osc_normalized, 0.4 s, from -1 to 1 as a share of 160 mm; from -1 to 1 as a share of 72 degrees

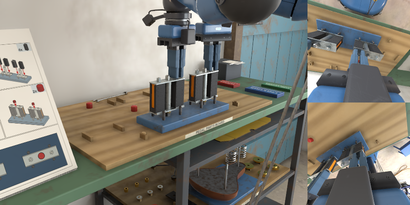R 416 -105 143, 0 0 -100, -34 -94 1, 9. L 415 45 143, 0 0 -100, -7 100 0, 9. Base. Camera -136 627 311, 70 -64 -30, -67 -74 1

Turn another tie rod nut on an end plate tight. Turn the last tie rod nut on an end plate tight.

[0.001, 0.000, 0.000, -0.001, 0.000, -0.008, 0.48, 0.005, 0.004, 0.000, 0.000, 0.000, -0.010, 0.48, 0.000, 0.000, 0.000]
